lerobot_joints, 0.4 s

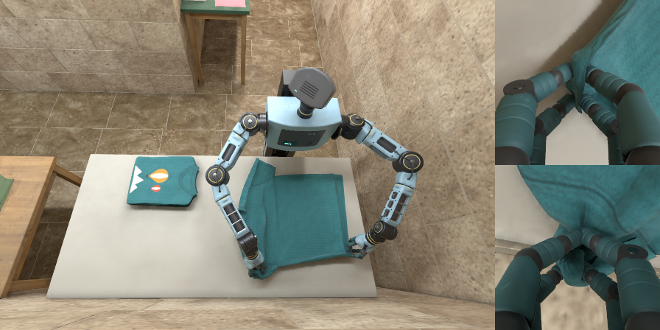R joints 70 36 -79 68 -107 48 95, 685 -184 54, 51 26 -82, -46 89 0, 0, tips 19 0 130, 19 7 133, -19 4 132, -19 -14 132. L joints 96 54 -118 81 -69 42 -118, 597 276 48, 33 -33 -89, -71 -71 0, 0, tips 19 5 132, 19 -9 132, -19 -8 133, -19 8 133. Torso joints 666. Base. Camera 662 -273 1226, -40 3 -91, 0 100 3
{"right_j1.pos": 70.5, "right_j2.pos": 35.9, "right_j3.pos": -79.1, "right_j4.pos": 67.6, "right_j5.pos": -107.2, "right_j6.pos": 48.3, "right_j7.pos": 94.9, "right_grip.pos": 0, "right_thumb_x.pos": 18.6, "right_thumb_y.pos": -0.4, "right_thumb_z.pos": 129.9, "right_index_x.pos": 18.6, "right_index_y.pos": 7.5, "right_index_z.pos": 132.6, "right_middle_x.pos": -18.6, "right_middle_y.pos": 3.6, "right_middle_z.pos": 131.7, "right_ring_x.pos": -18.6, "right_ring_y.pos": -14.0, "right_ring_z.pos": 131.8, "left_j1.pos": 95.6, "left_j2.pos": 53.8, "left_j3.pos": -118.0, "left_j4.pos": 81.3, "left_j5.pos": -69.2, "left_j6.pos": 41.7, "left_j7.pos": -118.0, "left_grip.pos": 0, "left_thumb_x.pos": 18.8, "left_thumb_y.pos": 5.4, "left_thumb_z.pos": 132.0, "left_index_x.pos": 18.6, "left_index_y.pos": -9.2, "left_index_z.pos": 132.2, "left_middle_x.pos": -18.6, "left_middle_y.pos": -8.3, "left_middle_z.pos": 132.9, "left_ring_x.pos": -18.6, "left_ring_y.pos": 7.7, "left_ring_z.pos": 133.0, "t1.pos": 665.8, "forward.pos": 0.0, "left.pos": 0.0, "turn_left.pos": 0.0}

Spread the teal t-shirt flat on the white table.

{"right_j1.pos": 69.3, "right_j2.pos": 33.7, "right_j3.pos": -79.8, "right_j4.pos": 64.5, "right_j5.pos": -109.5, "right_j6.pos": 46.3, "right_j7.pos": 97.4, "right_grip.pos": 0, "right_thumb_x.pos": 18.6, "right_thumb_y.pos": 35.8, "right_thumb_z.pos": 95.6, "right_index_x.pos": 18.6, "right_index_y.pos": -43.0, "right_index_z.pos": 71.5, "right_middle_x.pos": -18.6, "right_middle_y.pos": -45.5, "right_middle_z.pos": 69.4, "right_ring_x.pos": -18.6, "right_ring_y.pos": 38.6, "right_ring_z.pos": 75.9, "left_j1.pos": 94.7, "left_j2.pos": 51.0, "left_j3.pos": -118.5, "left_j4.pos": 78.4, "left_j5.pos": -69.7, "left_j6.pos": 43.0, "left_j7.pos": -117.4, "left_grip.pos": 0, "left_thumb_x.pos": 18.6, "left_thumb_y.pos": -35.4, "left_thumb_z.pos": 95.2, "left_index_x.pos": 18.6, "left_index_y.pos": 42.4, "left_index_z.pos": 71.5, "left_middle_x.pos": -18.6, "left_middle_y.pos": 42.5, "left_middle_z.pos": 71.0, "left_ring_x.pos": -18.6, "left_ring_y.pos": -43.1, "left_ring_z.pos": 71.1, "t1.pos": 665.8, "forward.pos": 0.0, "left.pos": 0.0, "turn_left.pos": 0.0}
